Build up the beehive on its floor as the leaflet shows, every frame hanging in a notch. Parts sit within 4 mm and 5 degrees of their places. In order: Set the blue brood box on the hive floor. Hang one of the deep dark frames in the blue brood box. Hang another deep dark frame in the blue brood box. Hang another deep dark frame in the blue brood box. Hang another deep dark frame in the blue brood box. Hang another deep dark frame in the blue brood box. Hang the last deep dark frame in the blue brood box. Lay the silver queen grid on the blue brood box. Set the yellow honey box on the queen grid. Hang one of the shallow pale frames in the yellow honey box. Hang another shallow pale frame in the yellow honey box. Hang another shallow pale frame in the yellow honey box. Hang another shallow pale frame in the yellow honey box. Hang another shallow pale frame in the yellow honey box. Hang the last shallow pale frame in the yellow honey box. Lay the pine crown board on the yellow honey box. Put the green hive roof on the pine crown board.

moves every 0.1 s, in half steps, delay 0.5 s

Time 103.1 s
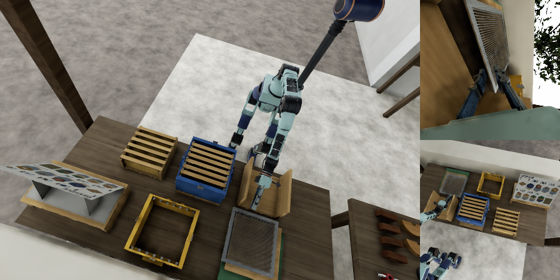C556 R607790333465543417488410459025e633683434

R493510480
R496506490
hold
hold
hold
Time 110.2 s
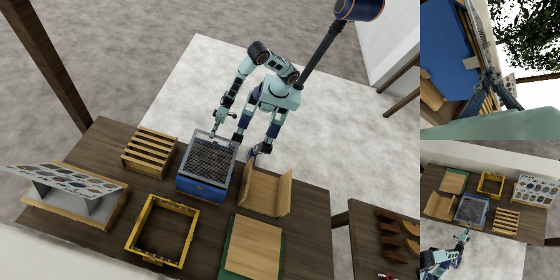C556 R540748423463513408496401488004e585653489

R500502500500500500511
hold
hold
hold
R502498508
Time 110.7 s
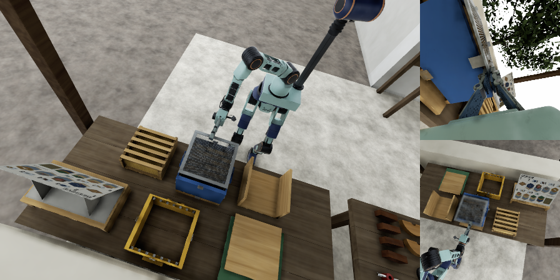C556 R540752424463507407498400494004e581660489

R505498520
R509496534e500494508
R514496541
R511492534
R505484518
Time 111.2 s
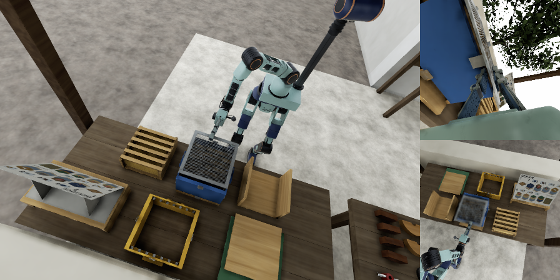C556 R540752424463507407498400494017e580661489

R498484500
R495488486
R493494476498500500500
R491498472
R491500468
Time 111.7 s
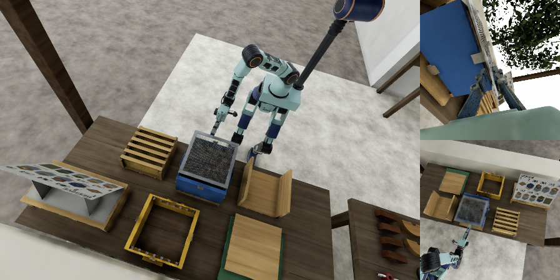C556 R543750432463507408497400494017e580659492

R493500468
R493500472
R493500478
R495500486
R500500496
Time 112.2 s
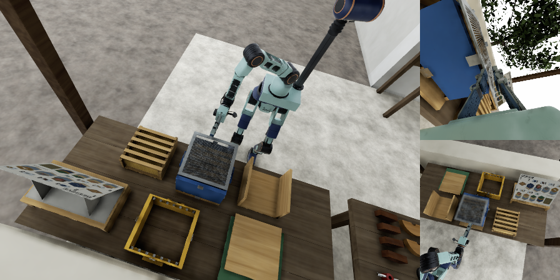C556 R541748427463506407498400494017e582657491

R502498500
R502498506
R502498508
hold
R500500502
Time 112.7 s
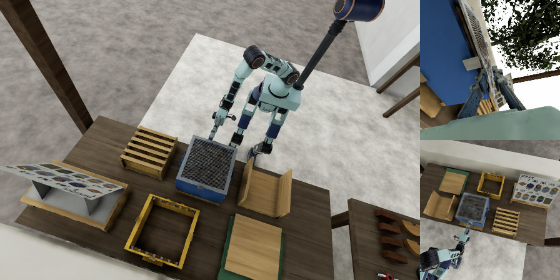C556 R540748422463506407497400494017e582658489

hold
hold
R500500496
R498500490
R497500488
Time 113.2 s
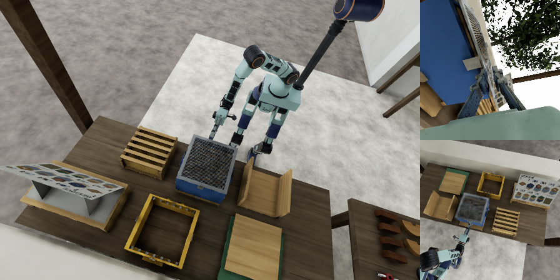C556 R540748423463506407498400494017e582657489

R497500488
R498500494
R500500502
R502500508
R502500510
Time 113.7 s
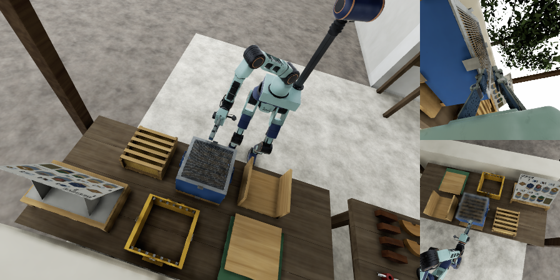C556 R540748422463506407498400495017e582658489

R502500506
hold
R500500500
hold
R500500502
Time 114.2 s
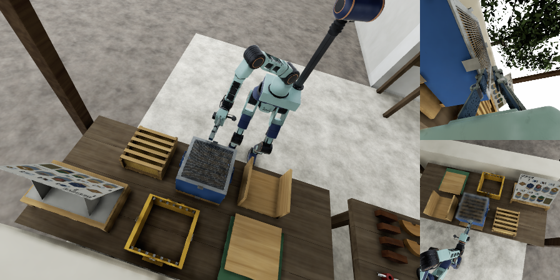C556 R540748421463506407498400494017e582658489

R505494512
R507484522
R507460522
R505438514e532442511
R500432502506500498500
R495440488514500493500
R491458476522498491500
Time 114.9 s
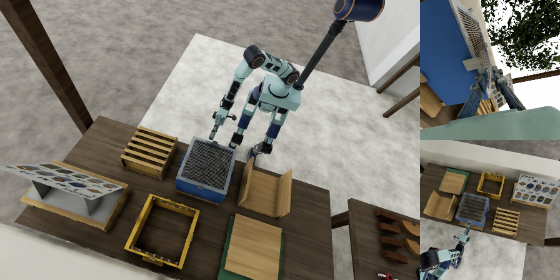C556 R540748423463506407498400494017e582657490

R489476468530498489500
R484486465531500487500
R486488465531500487500
R487492467531500487500
R487492467532500489500
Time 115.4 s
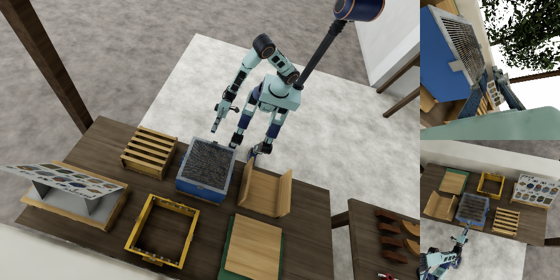C556 R541733425463511408495401490017e592641493

R487490469530502489500
R487490473526502491500
R491492478520500493500
R493494486514500493500
R496498492
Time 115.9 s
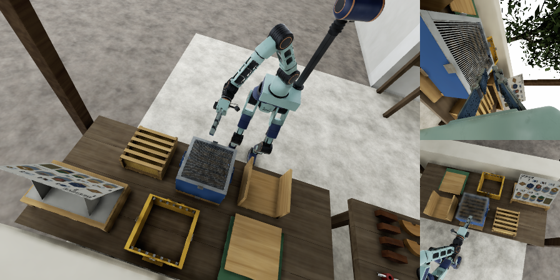C556 R537729416467541415484409462017e608628492

R498500498502502500500
hold
R502500500500500500500
hold
hold
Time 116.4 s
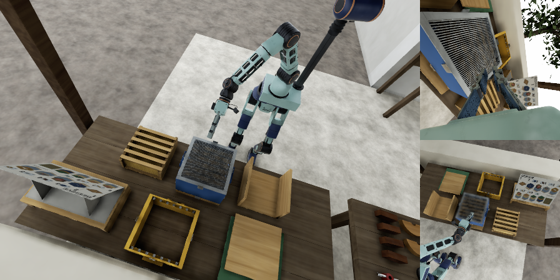C556 R534727409471560426477420444017e613625491

hold
B501498500
B504495500
B507492500
B509489500
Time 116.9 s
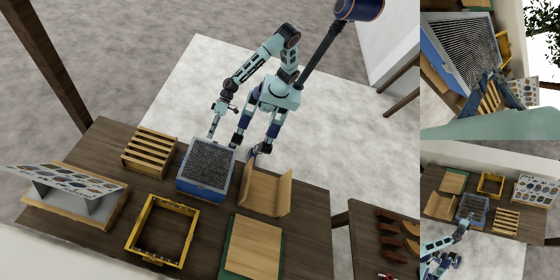C556 R534727409470561427477421443017e613625491

B511486500
B513482500
B516479500
R498500500 B519477500
B521474500
B522472500
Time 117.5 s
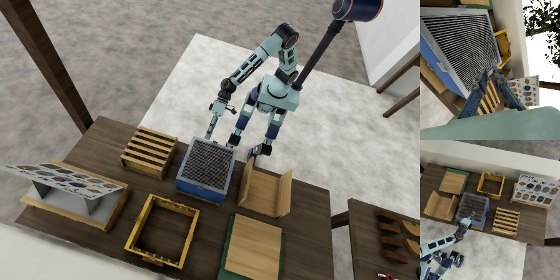C556 R531727407470561427477421443017e609625489

B523470500
B525468500
B526466501
B528464501
B529464500
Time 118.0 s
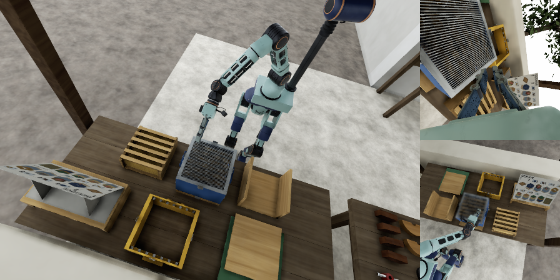C556 R517726402470561427477421443017e596625484

B530463500
B530461500
B530460500
B530461500
B531461500
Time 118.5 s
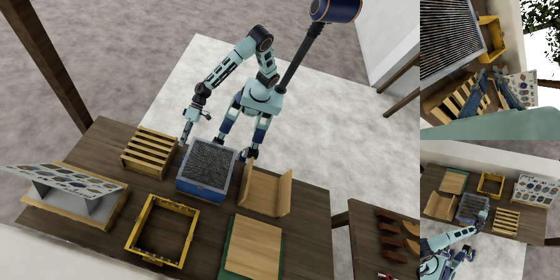C556 R496726393471561427477421443017e574625475

B530462500
B530462500
B529464500
B528465501
B527465501
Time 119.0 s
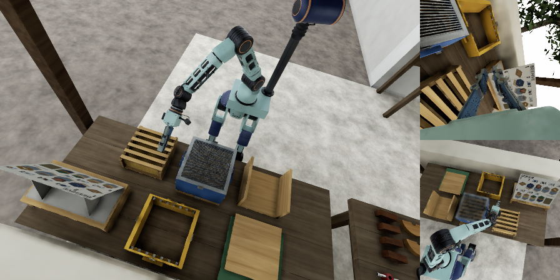C556 R471726383471561427477421443017e550625465

B525467500
B524469500
B522472500
B520474500
B518477500
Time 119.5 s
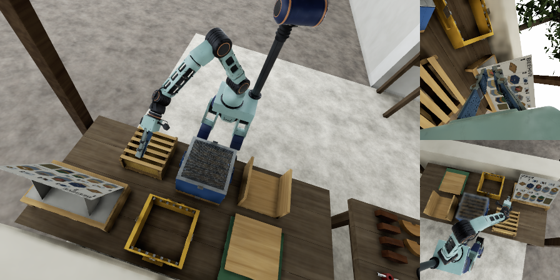C556 R447726373471561427477421443017e526625455

B516480500
B514483500
B511486500
B509488500
B507491500
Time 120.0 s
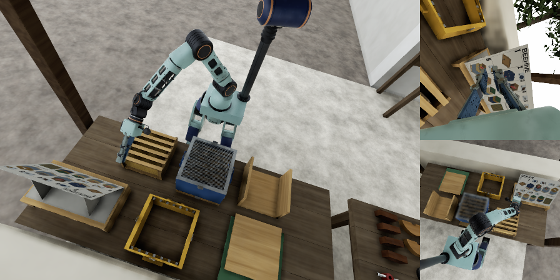C556 R428727365471561427477421443017e507625447

B504495500
hold
hold
hold
hold
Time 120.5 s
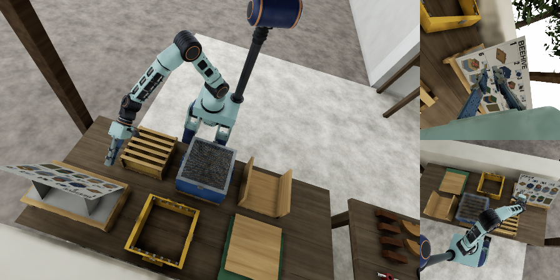C556 R417727361471561427477421443017e496625443

R504502494502496502525
R509504486506490504500
R517508477510482508500
R523512469515476511500
R524512463516472511500
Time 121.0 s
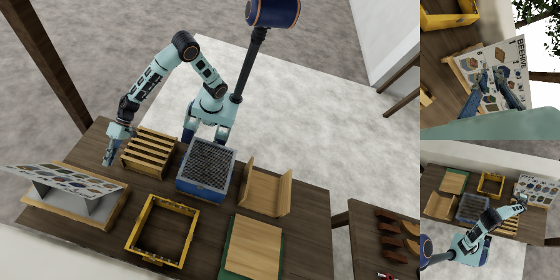C556 R416726360471561427477421443017e495625442

R526512463517470513500
R526514463517468513500
R528512461517470513500
R528514461517470513500
R526514461517470513500
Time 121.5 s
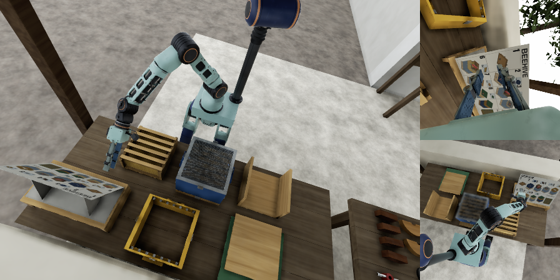C556 R420728356476565428489424435042e495626440

R526516461516470511500
R526518463516470511500
R526520463517470513500
R526520461517470513500
R526524461517470513500
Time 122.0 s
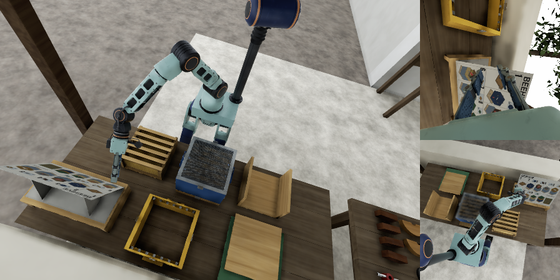C556 R427732345488574434518436425042e496630432

R526526463517470513500
R526528463517470513500e522536447
R526530463517470513500e529542441
R528534461517470513500e528546443
R526536461517472513500e526550447
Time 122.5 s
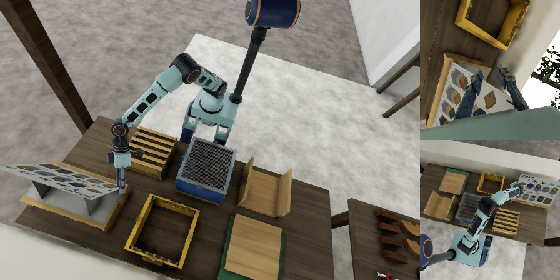C556 R434737335496583444546452425042e498636421

R526538461517470513500e522554451
R526540463517470513500e520558453
R524540463517470513500e520562455
R524540461517470513500e520568459
R524540463515472513500e518566463
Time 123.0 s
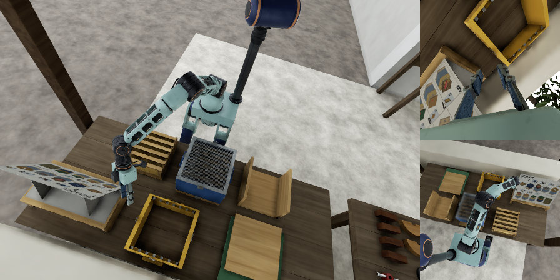C556 R441745325499591458572471436042e503647407

R523536467513474511500e511562472
R517526475510480510500
R511518484508488506500
R506508492502494502500
hold
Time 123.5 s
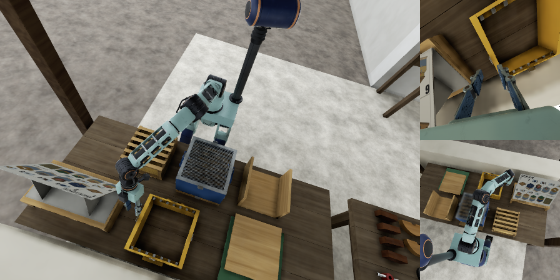C556 R449755314498596473590490457042e509664394

hold
R500498500500500500500
R500500500
hold
R500502500
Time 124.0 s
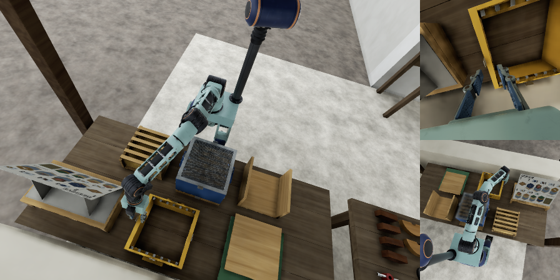C556 R453762308494598481596500471042e510676389

R498514498
R498530498
R498548500
R500556500
R500558500
R502558500
R500560500
